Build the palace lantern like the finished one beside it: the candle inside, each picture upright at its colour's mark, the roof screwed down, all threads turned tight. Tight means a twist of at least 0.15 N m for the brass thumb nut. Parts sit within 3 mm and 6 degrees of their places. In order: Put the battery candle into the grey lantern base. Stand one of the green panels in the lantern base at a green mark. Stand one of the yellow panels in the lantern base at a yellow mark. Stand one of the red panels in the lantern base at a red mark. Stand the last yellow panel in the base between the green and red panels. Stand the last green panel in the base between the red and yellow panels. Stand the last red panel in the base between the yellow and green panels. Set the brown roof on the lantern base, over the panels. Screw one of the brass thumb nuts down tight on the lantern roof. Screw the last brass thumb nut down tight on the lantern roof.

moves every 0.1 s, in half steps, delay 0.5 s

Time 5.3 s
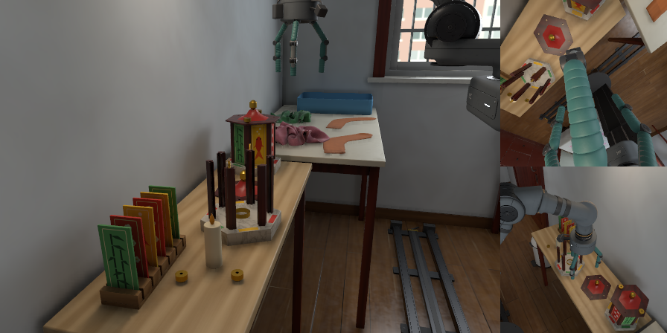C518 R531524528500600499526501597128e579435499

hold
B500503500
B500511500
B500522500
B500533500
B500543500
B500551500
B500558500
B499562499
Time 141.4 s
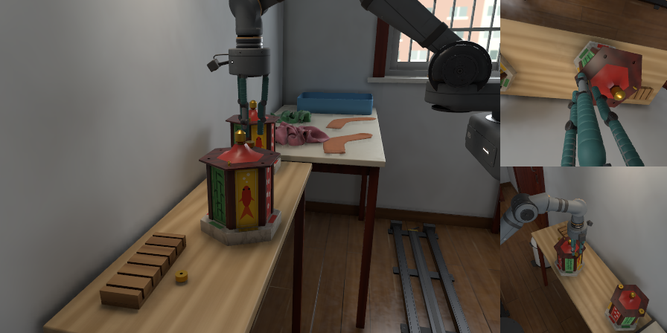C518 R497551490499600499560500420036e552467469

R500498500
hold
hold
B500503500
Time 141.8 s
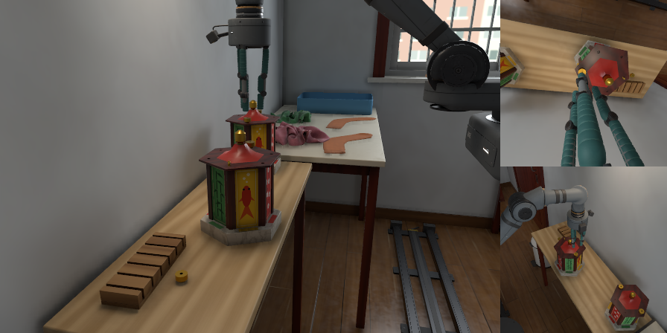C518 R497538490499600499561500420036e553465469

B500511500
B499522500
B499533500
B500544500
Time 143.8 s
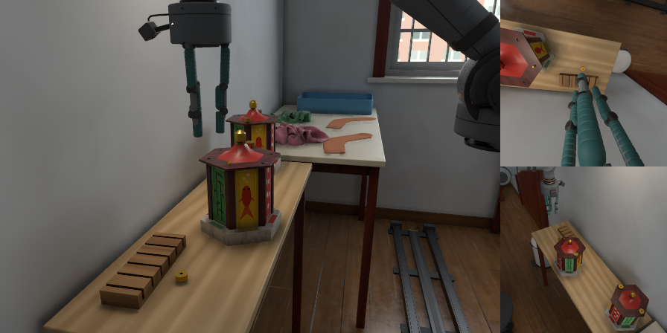C518 R477537414500600499561500420036e533466395

hold
hold
hold
hold
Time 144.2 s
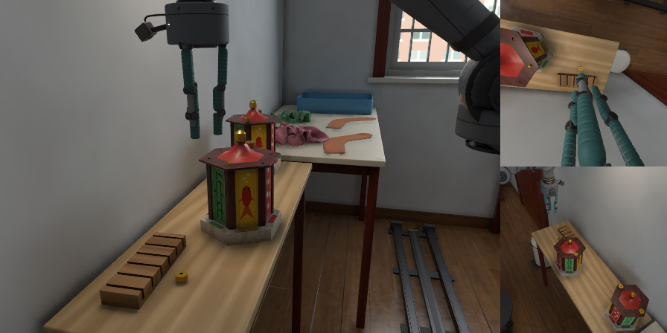C518 R477537415500600499560500420036e533466395

R498506500500496500504
R496514501500490500500
R494526499500482500500
R490536499500474500500
R488544498500468500500
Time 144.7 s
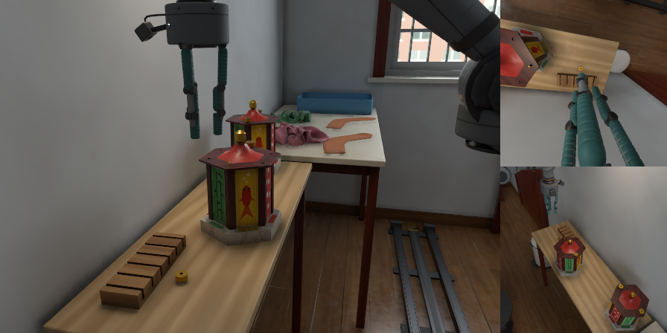C518 R477537414500600499560500420036e533466394

R488550500500464500500
R486550500500464500500
R486550500500464502500
R486548500500464502500
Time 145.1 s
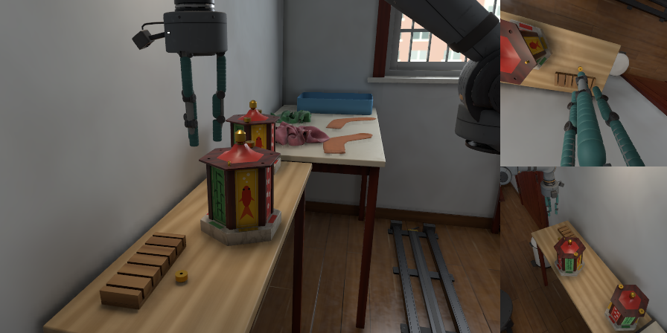C518 R476542414500600499570499429040e531467395

R488550500500464500500
R486550500500464500500
R486550500500464502500
R486548500500464502500
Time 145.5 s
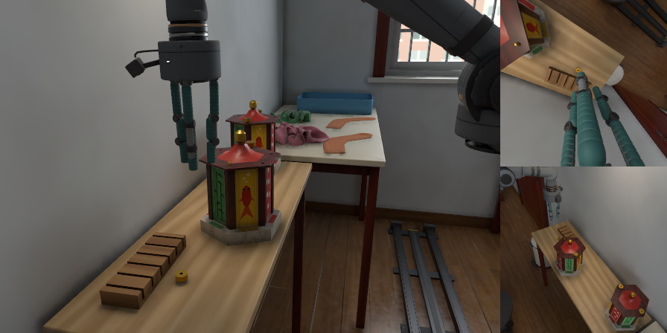C518 R473555414500600499589499453040e528471396

R488548500500464502500
R486550500500464500500
R486550498500464500500
R486550500502464502500
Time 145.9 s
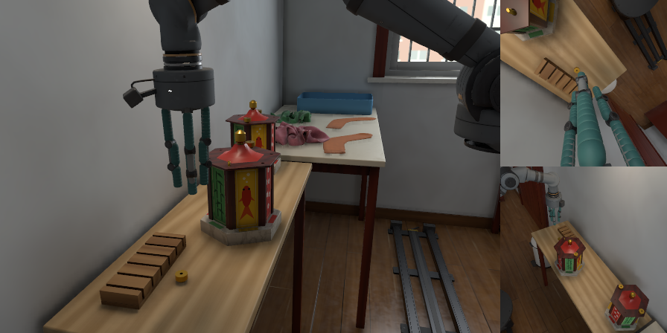C518 R470564414500600499597500476040e524476397

R486550500500464502500
R488550500500464500500
R488550500500464500500
R490550499500464500500
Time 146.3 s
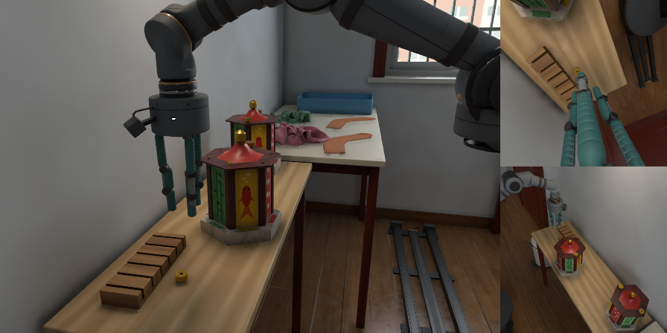C518 R467575414501600499600499504040e520483398

R494550501500466502500
R496544501500474502500
R498536500500484500500
R498520500
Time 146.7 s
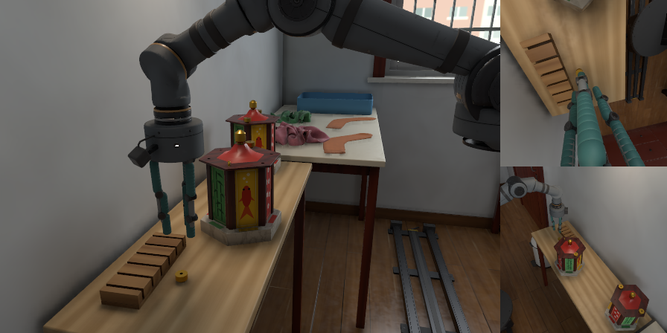C518 R465587414501600500595499531040e517491399

hold
R500500500500500502500
hold
hold
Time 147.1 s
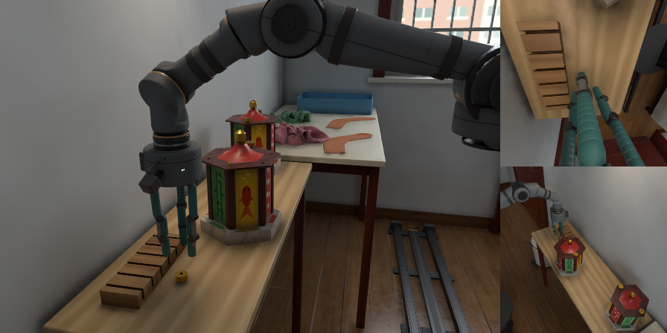C518 R464597414501600500587499550040e515498400

R500528498
R500554498
R498560498
R496546501500500500478
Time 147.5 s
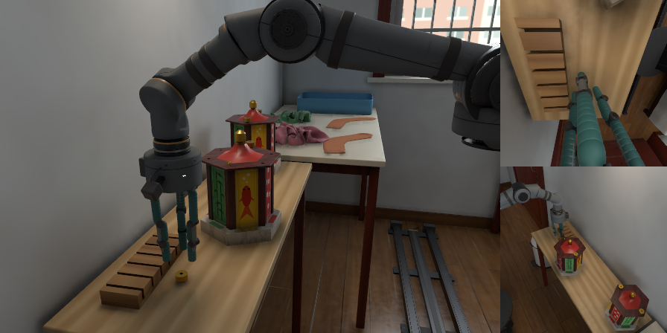C518 R464597414500600500587500550040e515498400

R500526500
R500510502
hold
R500500500
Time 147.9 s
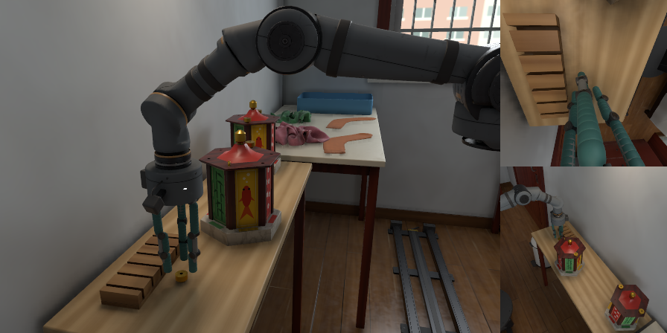C518 R463606414500600500587500550040e513504400

hold
hold
R500500500500500500494
hold
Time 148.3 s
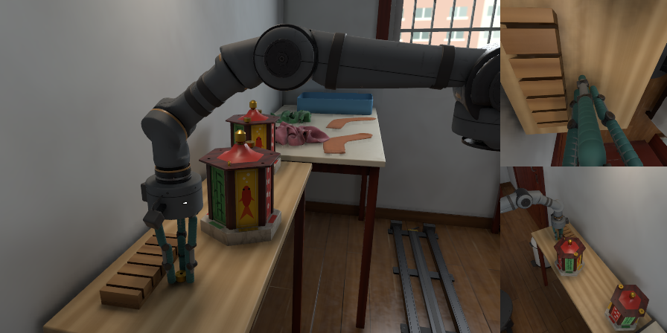C518 R463610414500600500587500550024e513507400

hold
R500474502500496500500
R501446504500488500500
R505426509500476500500
R512420516500468500500
R518418528500466500500
R523424535500466498500
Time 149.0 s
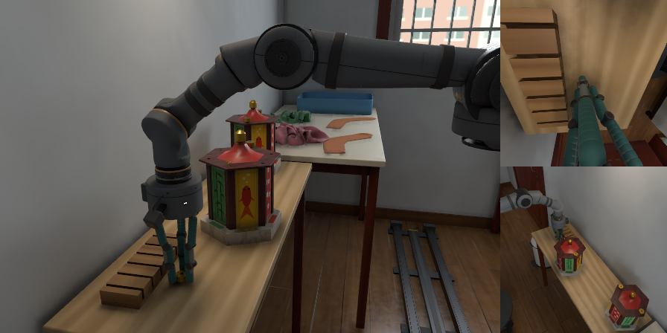C518 R464609414500600500587500550023e513505400

R526428543500464498500
R529434548500464498500
R530436552500466498500
R532438554500466498500
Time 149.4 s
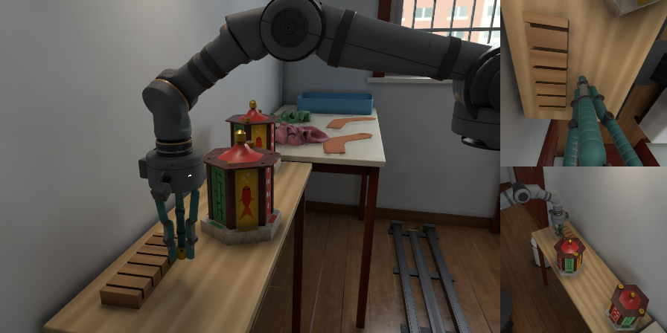C518 R465591418499600500573501568023e517492402

R532442556500466498500
R534444558500464498500
R534446558500464498500
R533444558500464498500
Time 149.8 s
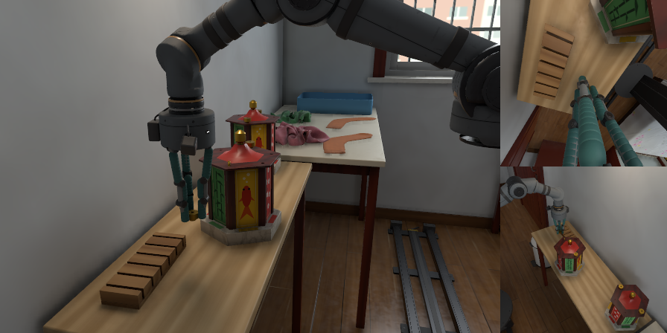C518 R471578426499600500555500584023e524482408

R532446556500466498500
R531450550500468500500
R523464537500476500500
R514476524500486500500
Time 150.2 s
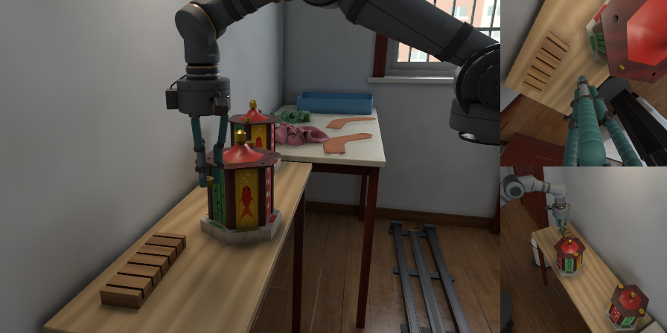C518 R478565439499600500531500595023e531476415

R506488513502492498500
R503494508502494498500
R503498504
hold
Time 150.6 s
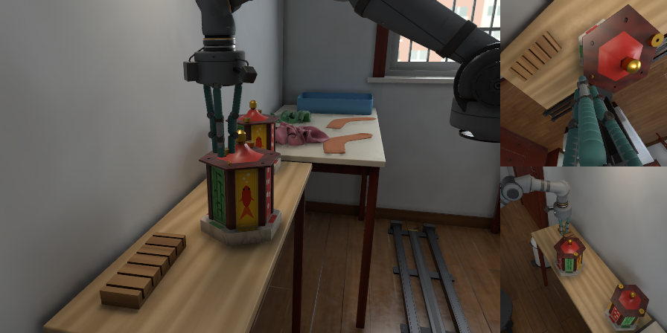C518 R484553450499600500507500600023e536474422

hold
hold
R498518500
R498536500
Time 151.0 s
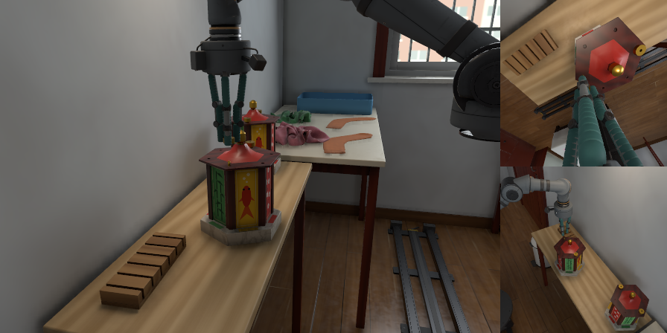C518 R486551453500600500500500600023e537475423

R498542500498500502500
R498534500
R500518502
hold
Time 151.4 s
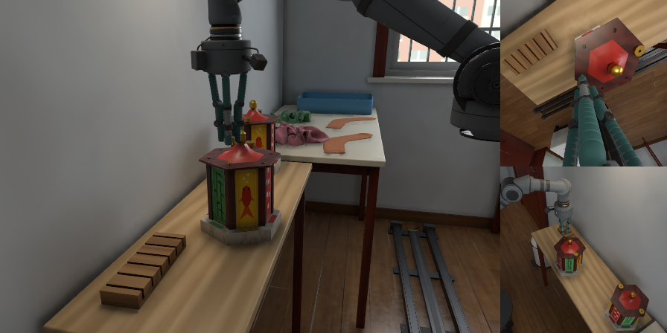C518 R486551453500600500501500600023e536475423

R500500500
hold
hold
R500504500
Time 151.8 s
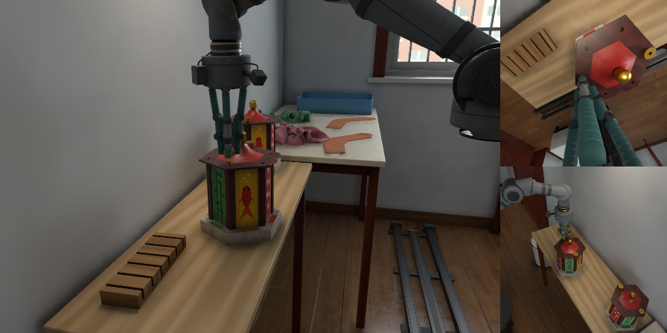C518 R486559453499600499501501600023e536476424

R500508500502500498500
R500512500
R500500500500500500500
hold
hold
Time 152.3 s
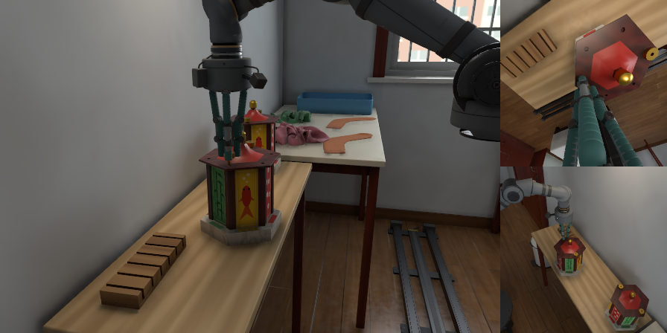C518 R486560453499600499501501600023e536476424

hold
hold
R500500500
hold
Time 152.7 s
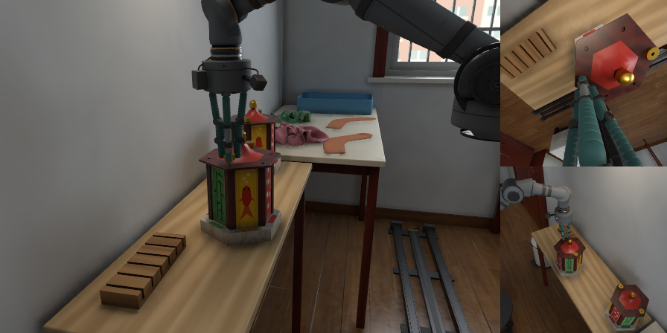C518 R486560453500600500501500600023e536476424

hold
R498502502
hold
R500500500
R502500498
R504500497
hold
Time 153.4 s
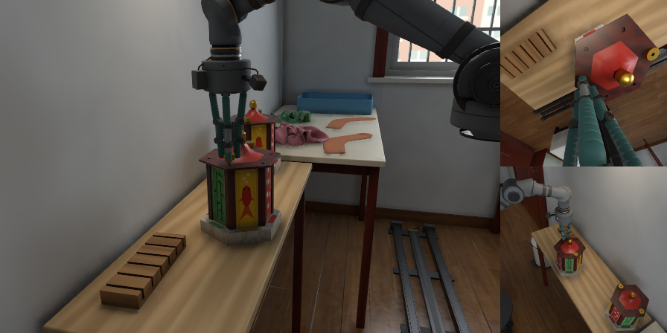C518 R486560453500600500501500600023e536477424

R504498499500500498500
hold
R504500501
R505500503
